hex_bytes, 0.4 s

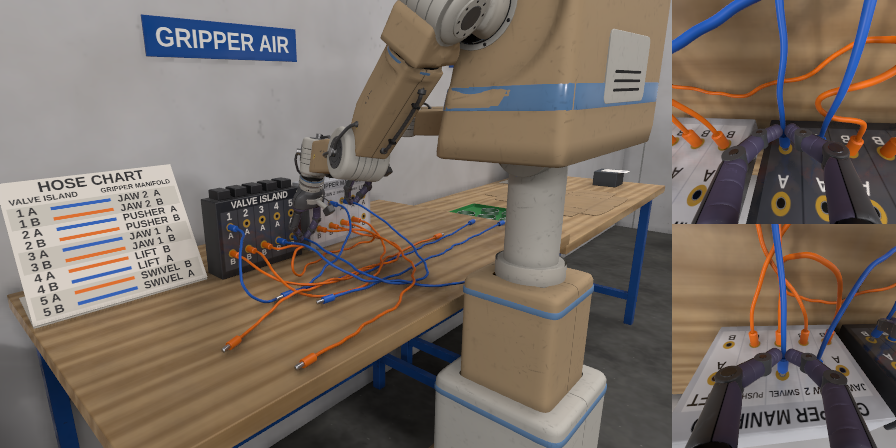R 41 282 1280, -31 93 18, -72 -11 -69, 3, tips 0 -10 146, 0 9 147. L -94 344 1147, -18 93 33, -72 10 -68, 2, tips 0 9 147, 0 -9 148. Base. Camera 416, -1 27 96, 100 3 0

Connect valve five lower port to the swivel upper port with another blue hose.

7BF80080A80C82E81EFFF8008008008008008007BC8098208037DD805FFF800800800800800800800800800
